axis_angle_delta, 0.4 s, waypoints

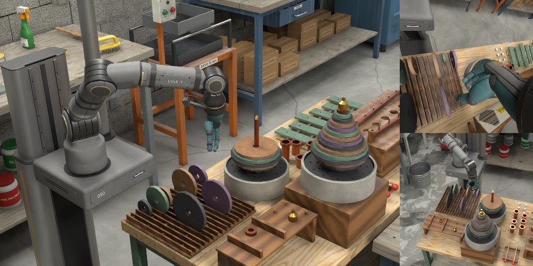R 418 201 199, 26 -44 -86, -44 74 -51, 30, tips 12 18 105, 17 61 105, 3 60 105. Base. Camera 1501 -949 1089, -62 63 -47, 73 68 -4

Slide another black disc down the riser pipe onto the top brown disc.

position: 3.6 -10.7 -0.1; rotation: 0.67 0.24 -0.70 30.5; gripper: 3.1; thumb: 0.0 0.0 0.0; index: 0.0 0.0 0.0; middle: 0.0 0.0 0.0
base: 0.0 0.0 0.0
